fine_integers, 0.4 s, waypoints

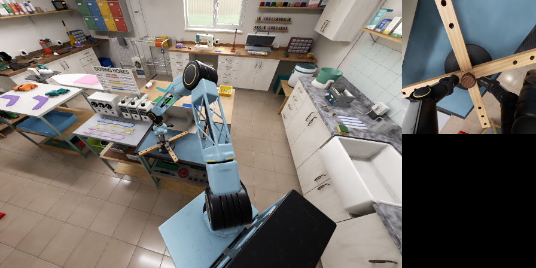R 765 -43 106, 1 -1 -100, -91 41 -1, 43, tips 0 -34 176, 30 123 159, 0 32 178, -30 125 157. Base. Camera 4 154 947, 54 -41 -73, -61 -79 0
76513,-4253,10589,-17051,26382,-224,4308,0,-3436,17588,3034,12274,15881,0,3202,17826,-3034,12471,15691,0,0,0

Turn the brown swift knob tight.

76621,-4186,10641,-17005,26407,-197,3472,0,-2936,17588,3034,12469,15770,0,2702,17826,-3034,12476,15687,0,0,-1
